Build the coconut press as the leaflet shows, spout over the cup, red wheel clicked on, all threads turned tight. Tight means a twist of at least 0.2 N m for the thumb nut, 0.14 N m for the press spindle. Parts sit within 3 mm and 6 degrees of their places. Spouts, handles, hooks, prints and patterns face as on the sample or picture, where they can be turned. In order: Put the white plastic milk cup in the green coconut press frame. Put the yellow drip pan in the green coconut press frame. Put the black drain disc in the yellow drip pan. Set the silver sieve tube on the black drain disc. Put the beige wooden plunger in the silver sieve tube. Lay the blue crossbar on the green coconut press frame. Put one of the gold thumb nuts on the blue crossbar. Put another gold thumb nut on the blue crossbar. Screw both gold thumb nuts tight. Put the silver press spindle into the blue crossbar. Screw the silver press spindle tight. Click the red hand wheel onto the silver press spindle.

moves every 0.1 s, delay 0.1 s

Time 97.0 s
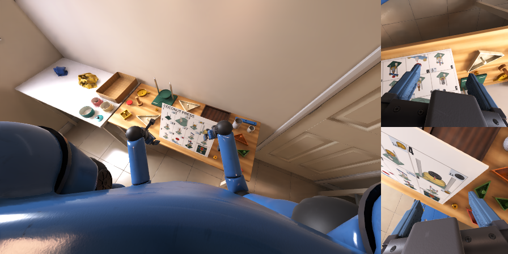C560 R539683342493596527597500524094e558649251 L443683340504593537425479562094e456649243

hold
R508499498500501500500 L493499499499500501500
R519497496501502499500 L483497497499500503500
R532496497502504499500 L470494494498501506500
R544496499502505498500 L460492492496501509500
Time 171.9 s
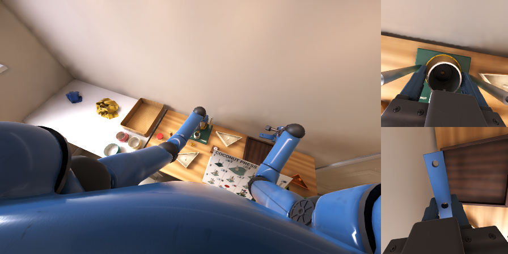C560 R640686341522594528472533410028e578645263 L526706388514592537593501464072e478635299

L499498499
L499487499
L499476499
L498475495500499500500
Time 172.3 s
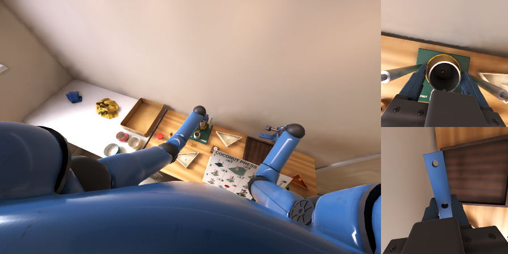C560 R640686341522594528472533410028e578645263 L525702388514592537593501464072e478636298

L494480488
L482488477498499499500
L470496469497498498500
L462502469497497498500
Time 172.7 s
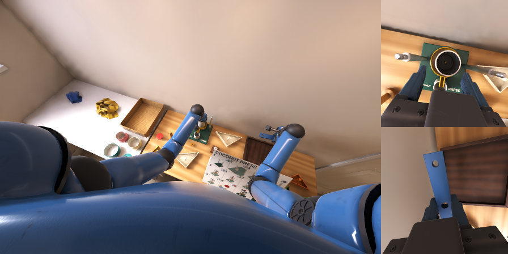C560 R640686341522594528472533410028e578645263 L520695381514593535594499465072e473640292

L457504474497496499500
L453506480498496500500
L452508485499496501479
L452508488499496502500
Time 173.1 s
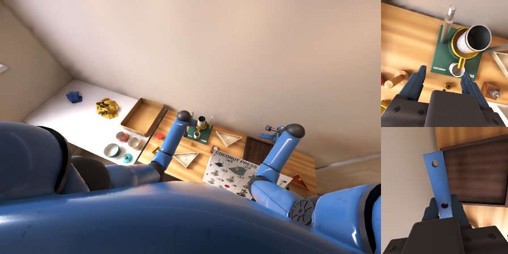C560 R641686341522594528472533410028e578645264 L501697370513593533596497471072e463647279

L451508489499496503500
L451509490499496503500
L452510491499496502500
L454511491499496501500
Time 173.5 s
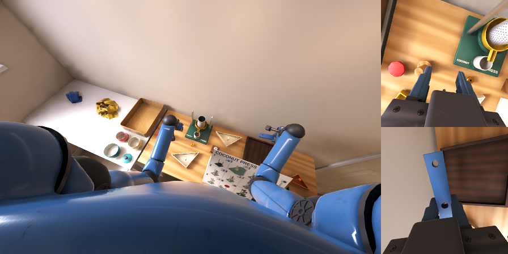C560 R640686341522594528472533410028e578645264 L479701365508594532597500476051e456649269

L459512492
L476514497500499501500
L491514501
L498508503
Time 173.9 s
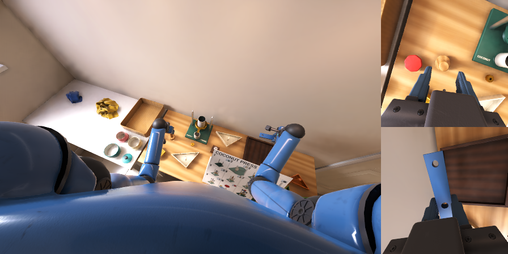C560 R641686341522594528472533410028e578645264 L465707363507595532598500479051e454650264

L500503501
hold
hold
hold
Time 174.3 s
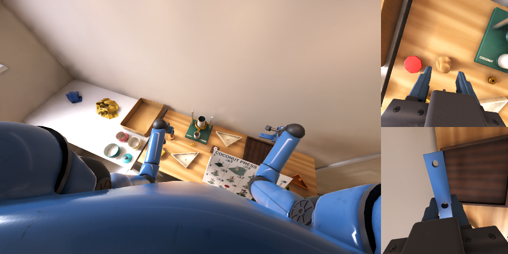C560 R640686341522594528472533410028e578645263 L464708363506595532598500479051e454650265

hold
L502510504
L503520507
L503521507500499499500
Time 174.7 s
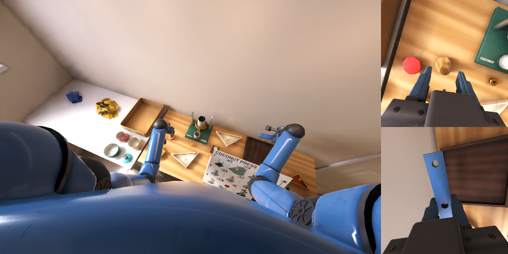C560 R641686341522594528472533410028e578645264 L465711364506595532598500479051e454649266

L501517505500499499464
L500509503500500500500
L500503501
hold
